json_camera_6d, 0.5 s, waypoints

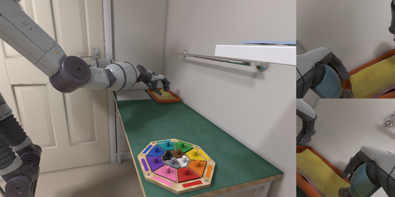R 101 -53 1167, 37 77 52, 76 -58 31, 26, tips 21 35 153, 30 81 154, 6 82 155. L 39 -110 1345, 41 79 46, -82 54 -20, 26, tips 21 -35 153, 30 -82 154, 6 -81 154. Base. Camera 1128, 3 -95 -31
{"right": {"position": [0.101, -0.053, 1.167], "rotation": [-0.540, -0.281, 0.794, 0.756, -0.576, 0.310], "gripper": 0.026, "thumb": [0.021, 0.035, 0.153], "index": [0.030, 0.081, 0.154], "middle": [0.006, 0.082, 0.155]}, "left": {"position": [0.039, -0.110, 1.345], "rotation": [0.405, 0.293, -0.866, -0.819, 0.537, -0.202], "gripper": 0.026, "thumb": [0.021, -0.035, 0.153], "index": [0.030, -0.082, 0.154], "middle": [0.006, -0.081, 0.154]}, "base": [0.000, 0.000, 0.000]}

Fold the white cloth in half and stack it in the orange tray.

{"right": {"position": [0.041, -0.086, 1.137], "rotation": [-0.537, -0.284, 0.794, 0.785, -0.511, 0.349], "gripper": 0.026, "thumb": [0.021, 0.034, 0.153], "index": [0.030, 0.081, 0.155], "middle": [0.006, 0.082, 0.154]}, "left": {"position": [-0.019, -0.145, 1.314], "rotation": [0.407, 0.290, -0.866, -0.848, 0.473, -0.240], "gripper": 0.027, "thumb": [0.022, -0.034, 0.153], "index": [0.030, -0.082, 0.154], "middle": [0.006, -0.081, 0.155]}, "base": [0.000, 0.000, 0.000]}
